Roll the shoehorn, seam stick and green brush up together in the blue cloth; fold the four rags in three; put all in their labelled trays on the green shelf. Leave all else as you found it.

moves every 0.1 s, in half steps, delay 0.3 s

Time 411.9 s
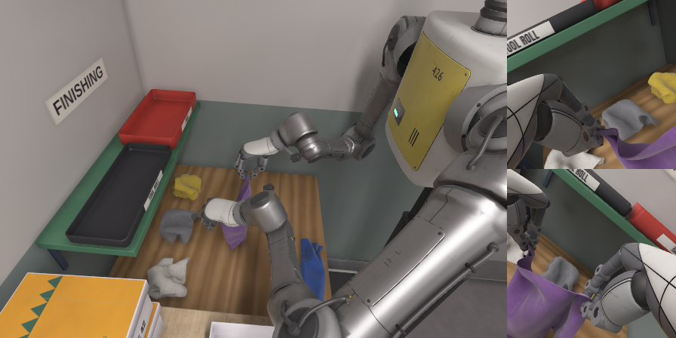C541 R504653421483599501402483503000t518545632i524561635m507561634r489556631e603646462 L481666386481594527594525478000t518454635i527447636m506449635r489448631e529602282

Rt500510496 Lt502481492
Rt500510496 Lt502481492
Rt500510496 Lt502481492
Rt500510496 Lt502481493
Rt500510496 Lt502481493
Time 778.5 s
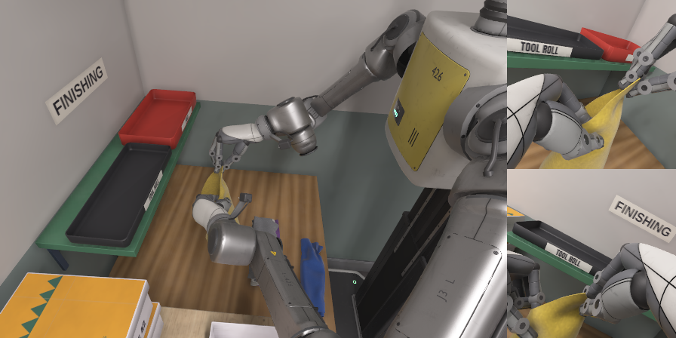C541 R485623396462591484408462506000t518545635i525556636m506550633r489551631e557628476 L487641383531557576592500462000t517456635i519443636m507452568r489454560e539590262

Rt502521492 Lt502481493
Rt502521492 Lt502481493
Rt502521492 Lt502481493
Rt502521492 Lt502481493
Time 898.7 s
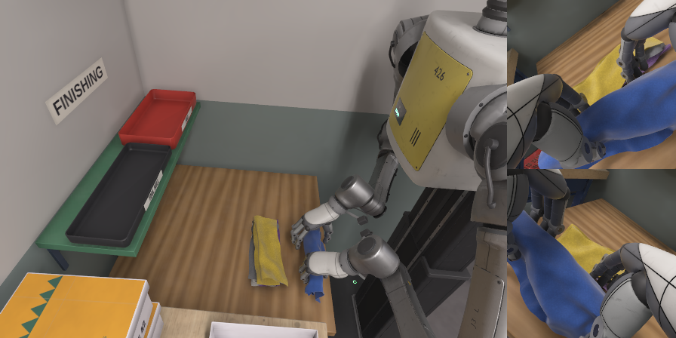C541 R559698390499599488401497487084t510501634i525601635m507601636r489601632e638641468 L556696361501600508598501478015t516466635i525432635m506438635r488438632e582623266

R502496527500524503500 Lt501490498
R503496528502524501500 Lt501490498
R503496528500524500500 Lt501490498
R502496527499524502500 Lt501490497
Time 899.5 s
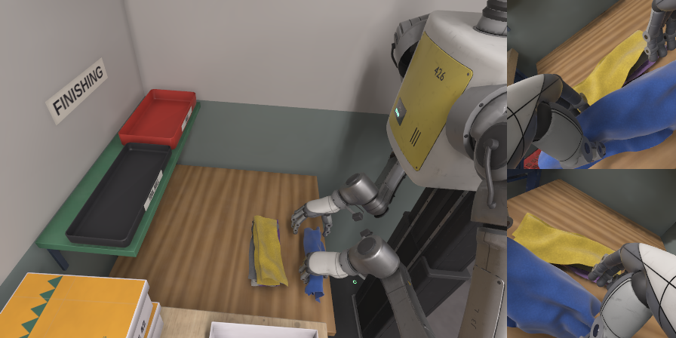C541 R559696401494599488402497520084t510501634i525601635m507601636r489601632e649638463 L556696361501600508598501478015t516466634i525432635m506438635r488438632e582623266

R498492532499522504500 Lt501490498
R498490532498522503500 Lt501490497
R498488532496522505500 Lt501490497
R498488532498522503500 Lt501490497
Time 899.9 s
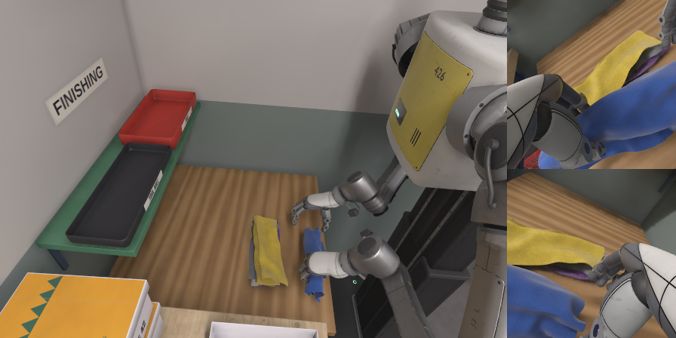C541 R559695406491599487406496534084t510501634i525601635m507601636r489601632e653636461 L556696361501600508598501478015t516466634i525432635m506438635r488438632e582623266

R499492524499518504500 Lt501490498
R500496513 Lt501490498
R502498504500502500500 Lt501490498
Lt501490497
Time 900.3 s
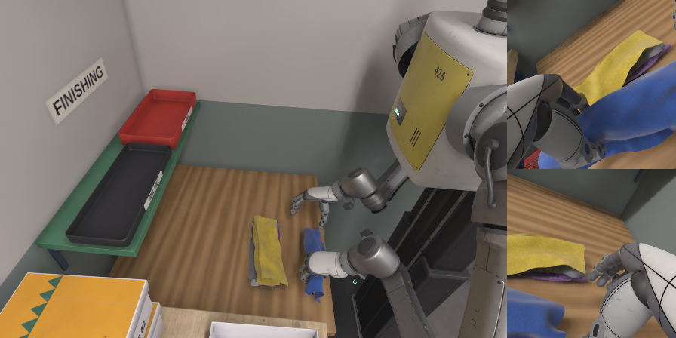C541 R557693413486598487414494550084t510501634i525601635m507601636r489601632e657635458 L556696361501600508598501478015t516466634i525432635m506438635r488438632e582624266

Lt501490497
L496490502500500503500t501490497e493496499
L487474500501498508500t501490498e491494495
L478462498501498511500t501490498
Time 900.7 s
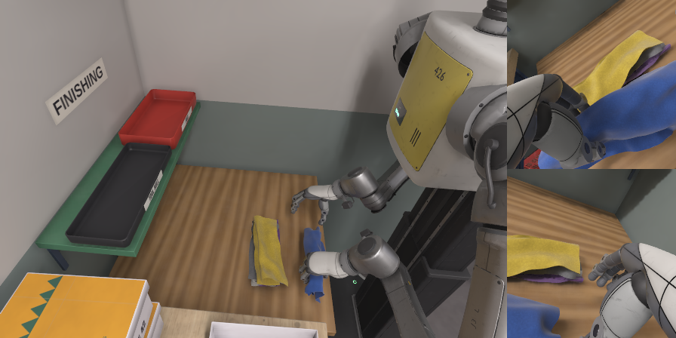C541 R558692414485598487415494552084t510501634i525601635m507601636r489601632e658635458 L556696361501600508598501478015t516466634i525432635m506438635r488438632e582624266

L477458497502500514500t501490498
L472458496502500514500t501490497
L471458498500498513500t501490497
L466456498502498514500t501490497e487490494
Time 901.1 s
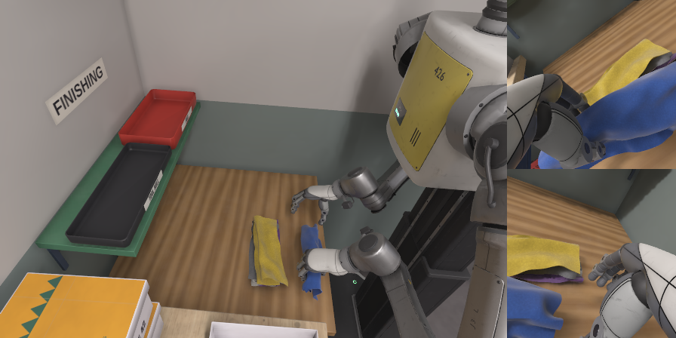C541 R557693414485598487415494552084t510501634i525601635m507601636r489601632e658635457 L553691360496600509598506479015t516466634i525432635m506438635r488438632e580622265

L463454499502498517500t501490498e484490495
L458454498502498520500t501490498e485490493
L457452497501498521500t501491498e487490494
L452452496501498521500t501491498e484488495
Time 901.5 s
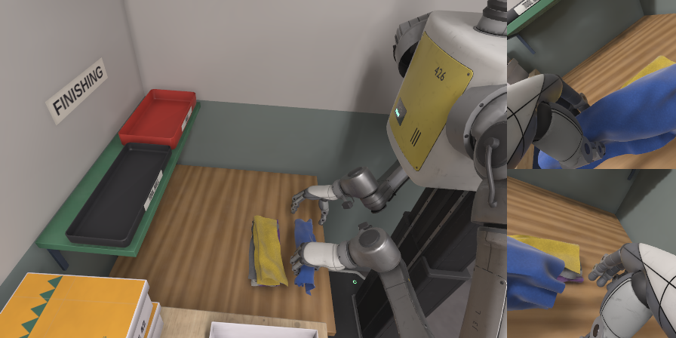C541 R558692414485598487415494552084t510501634i525601635m507601636r489601632e658634457 L546681359485598510597516480015t516466634i525432635m506438635r488438632e579620263

R502500501 L448450498502498520500t501491498e479486494
L446450498502498520500t501491498e478488495
L448452498501498521500e478488495
L449452500501498521500
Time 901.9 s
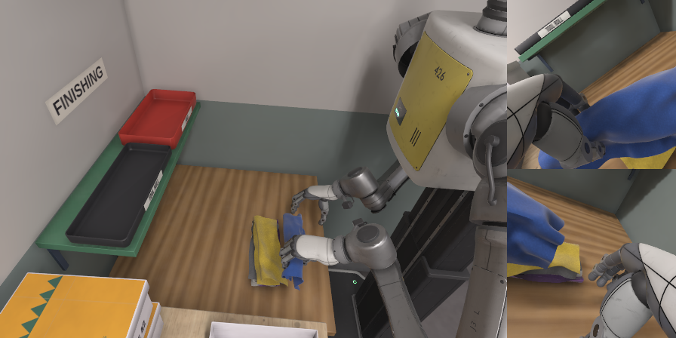C541 R557692414485598487415494552084t510501634i525601635m507601636r489601632e658634457 L537673359473596510594529481015t516466634i525432635m506438635r489438632e575618262

L450452502502498520500
L452454503502498520500
L455454505501498518500
L457456507501500518500e472490503
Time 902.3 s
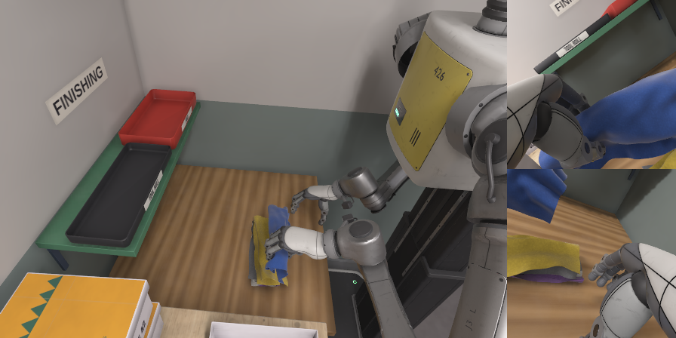C541 R557693414485598487415494552084t510501634i525601635m507601636r489601632e658634457 L525662358460591511589541483015t516466635i525432635m506438635r489438632e570615261

L455456505502500517500e469488504
L456456504502498517500e473490505
L458456505502498517500e477492507
L458458505501498518500e477492507
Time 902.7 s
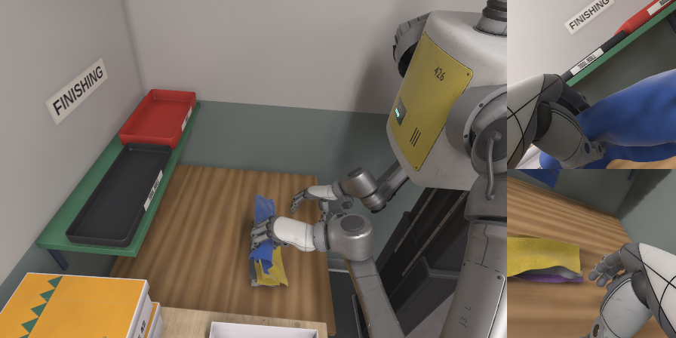C541 R557693414485598487415494552084t510501634i525601635m507601636r489601632e658635457 L513652359447584512583554484015t516466635i525432635m506438635r489438632e566614262

L458458505501498518500t501490497
L458458505502498517500t501490497
L459456506502498517500t501490498
L469466506502500514500t501490498r500504499
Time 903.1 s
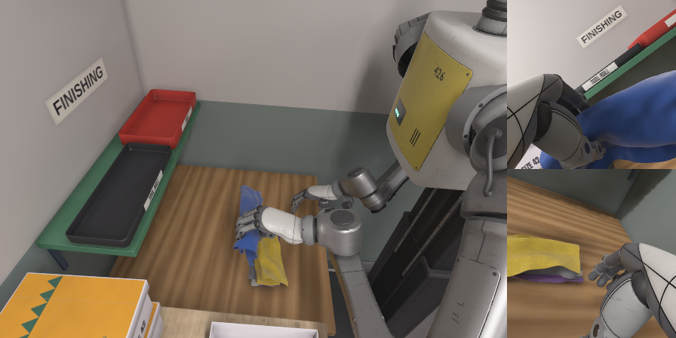C541 R557693414485598487415494552084t510501634i525601635m507601636r489601632e658635457 L503643359438577511576563485015t516466635i525432635m506438635r489438632e560612263

L486482504501500508500t501490498
L499494502t501490497
Lt501490497
Lt501490497
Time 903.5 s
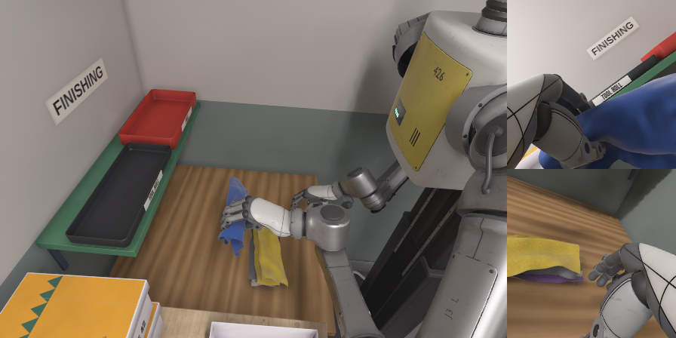C541 R557693414485598487415494552084t510501634i525601635m507601636r489601632e658635457 L494635360431571512570570487015t516466635i525432635m506438635r488438632e556610264

Lt501490498
Lt501490498
Lt501490498
Lt501490498
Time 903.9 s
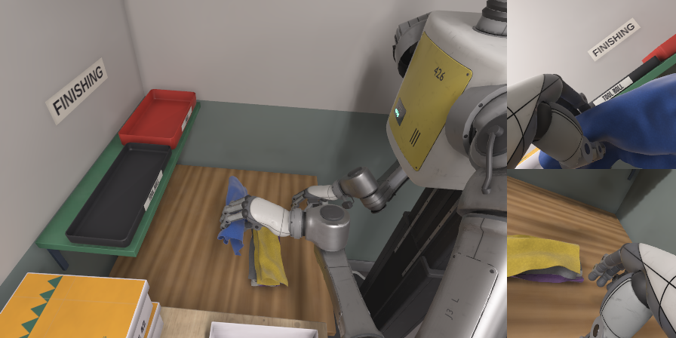C541 R557693414485598487415494552084t510501634i525601635m507601636r489601632e658635458 L494635360430570512569571487015t516466634i525432635m506438635r488438632e556610264

hold
Lt501490497
Lt501490497m500501499
Lt501490497
Lt501490498
Lt501490498
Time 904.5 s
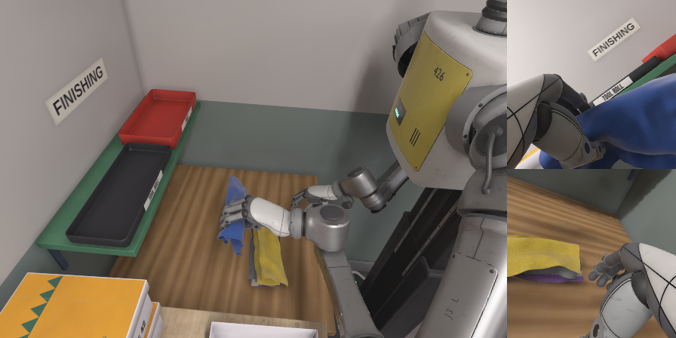C541 R557693414485598487415494552084t510501634i525601635m507601636r489601632e658635458 L494635360430571512569571487015t516466635i525432635m506438635r488438632e556610264

Lt501490498
Lt501490497
Lt501490497
Lt501490497
Lt501490498
Lt501490498
Lt501490498
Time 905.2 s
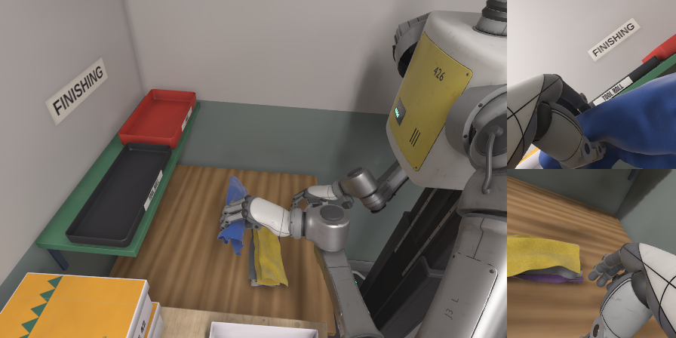C541 R557693414485598487415494552084t510501634i525601635m507601636r489601632e658635458 L494635360430571512569571487015t516466634i525433635m506438634r488439632e556610264

Lt501490497
Lt501490497
Lt501490497
Lt501490498
Lt501490498
Lt501490498
Lt501490497
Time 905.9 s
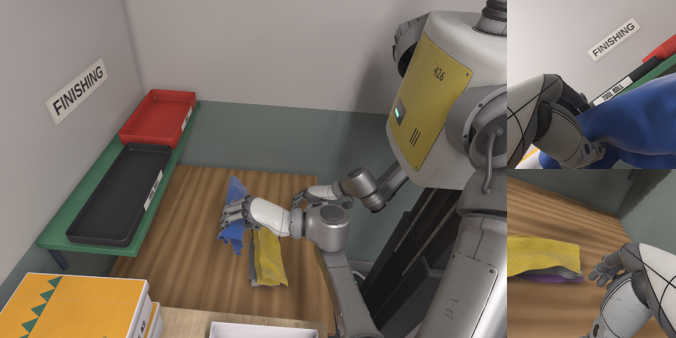C541 R557693414485598487415494552084t510501634i525601635m507601636r489601632e658635458 L494635360430570512569571487015t516466634i525433635m506438634r488439632e556610264

Lt501490497
Lt501490497
Lt501490498
Lt501490498
Lt501490498
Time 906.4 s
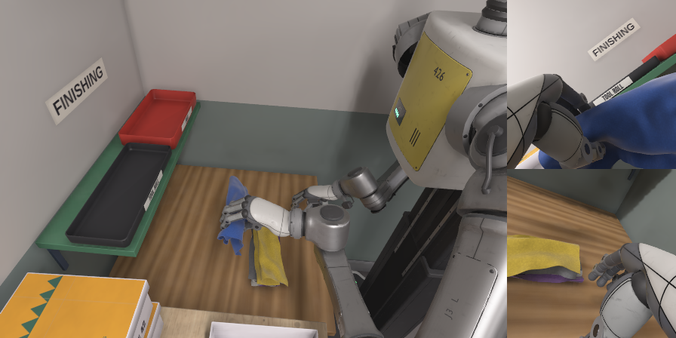C541 R557693414485598487415494552084t510501634i525601635m507601636r489601632e658635458 L494635360430571512569571487015t516466634i525433635m506438634r488439632e556610264

Lt501490497
Lt501490497
Lt501490497
Lt501490498
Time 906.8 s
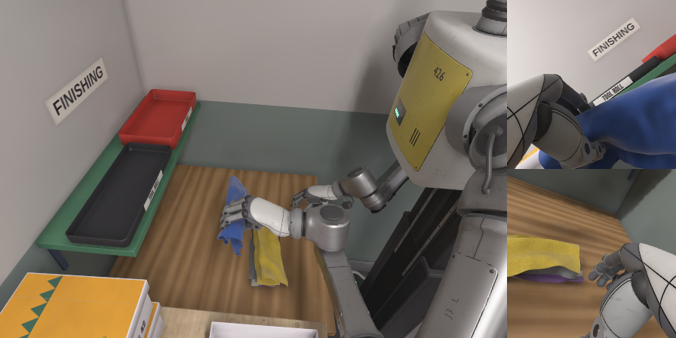C541 R557693414485598487415494552084t510501634i525601635m507601636r489601632e658635458 L494635360430571512569571487015t516466634i525433635m506438634r488439632e556610264

Lt501490498
Lt501490498
Lt501490497
Lt501490497
Lt501490497
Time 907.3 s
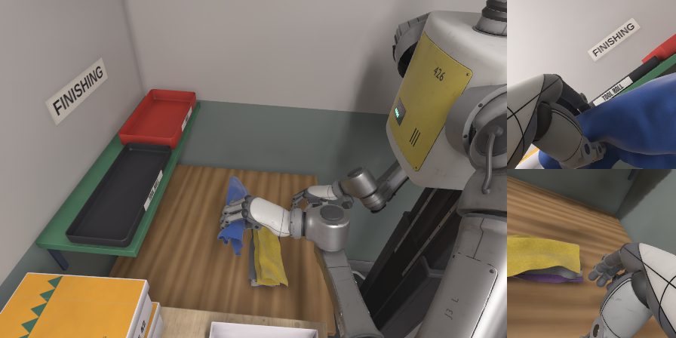C541 R557693414485598487415494552084t510501634i525601635m507601636r489601632e658635458 L494635360430571512569571487015t516466634i525433635m506438634r488439632e556610264

Lt501490498
Lt501490498
Lt501490498
Lt501490497
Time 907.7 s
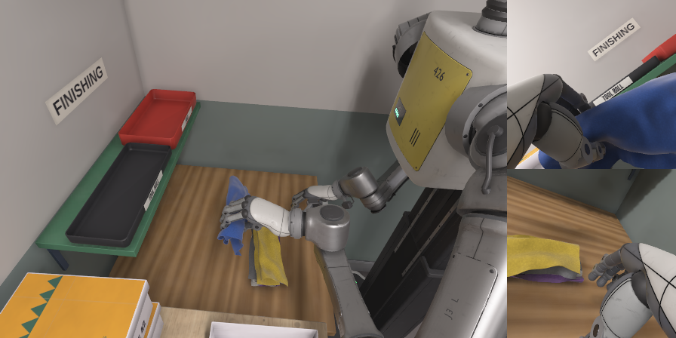C541 R557693414485598487415494552084t510501634i525601635m507601636r489601632e658635458 L494635360430571512569571487015t516466634i525433635m506438634r488439632e556610264

Lt501490497
L502496501t501490497
L486476504500500500500t501490498e482486501
L468450508498500499500t501490498e463476504
L456438511500500497500t501490498e457472507
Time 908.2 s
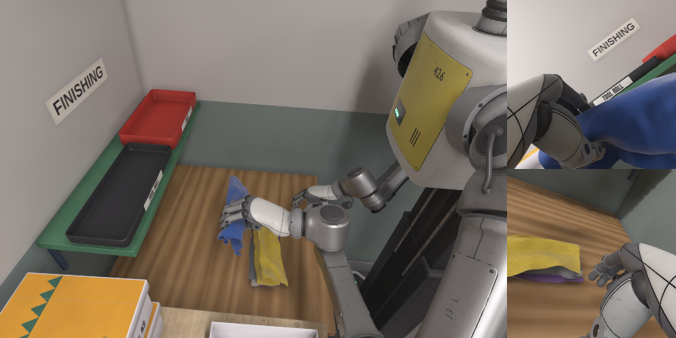C541 R557693414485598487415494552084t510501634i525601635m507601636r489601632e658635458 L494635360430571512569571487015t516466634i525433635m506438634r488439632e556610264

L452436513500500497500t501490497e455472508
L450440512500500497500t501490497e455470508
L450444512t501490497e457468509
L447454512500500497500t501490498
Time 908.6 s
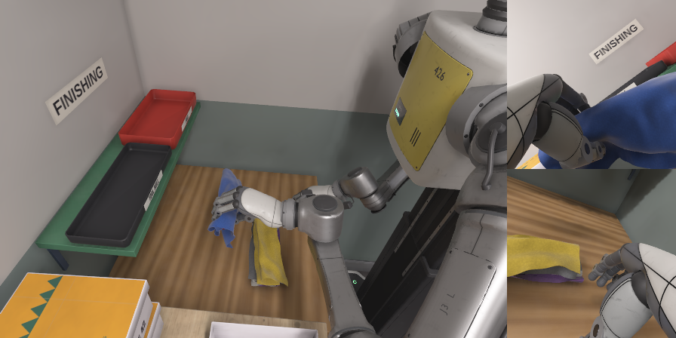C541 R557693414485598487415494552084t510501634i525601635m507601636r489601632e658634457 L490629361431571512570570486015t516466634i525433635m506438634r488439632e550606265

L444460512t501490498
L442468513501500498500t501490498
L439472513501500498500t501490498e463472514
L433476514t501490497e461470517
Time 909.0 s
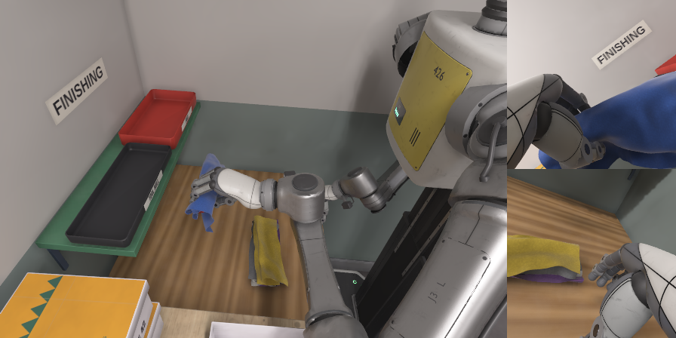C541 R557693414485598487415494552084t510501634i525601635m507601636r489601632e658634458 L477617363433573512572568486014t516466634i525433635m506438634r488439632e541600267

L430476514500500500500t501490497
L428478514498500499500t501490497
L428480514t501490498
L432486512501500498500t501490498e470478522
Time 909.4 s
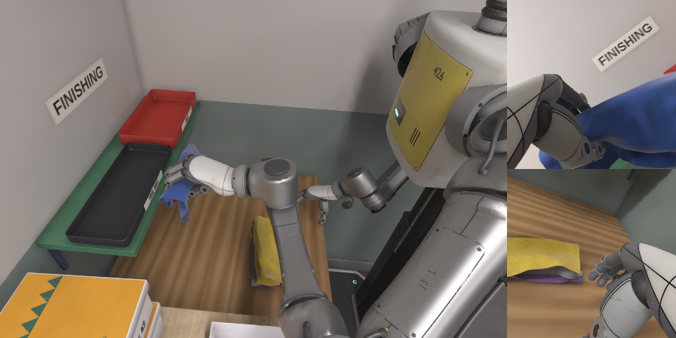C541 R557693414485598487415494552084t510501634i525601635m507601636r489601632e658634457 L463611366435575512573566486014t516466634i525433635m506438634r488439632e533594270

L437490512t501490498
L443494508501500498500t501490497
L448498508t501490497
L449502506500500500500t501490497
